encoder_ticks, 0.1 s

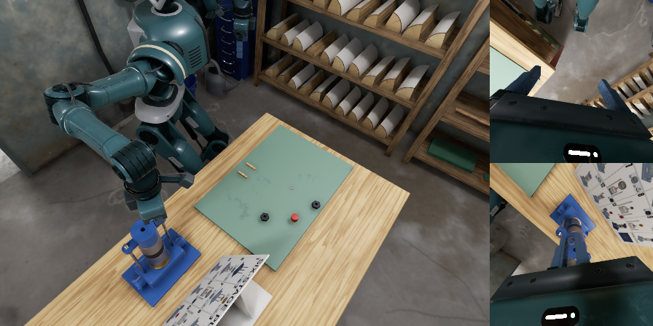R joints 47 119 -44 78 -72 100 -62, 204 -674 295, 0 1 -100, 52 -86 0, 14. L joints 110 36 -78 130 -62 97 -82, 271 98 273, 0 0 -100, 0 100 0, 110. Torso joints 388. Base. Camera 443 -971 937, -8 60 -79, 99 16 2
2579,3397,1547,2937,1228,3184,1344,14,3300,2455,1158,3533,1341,3147,1116,110,388,0,0,2048

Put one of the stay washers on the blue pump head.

2598,3409,1489,2839,1217,3182,1222,12,3300,2455,1159,3532,1341,3147,1116,110,388,0,0,2048
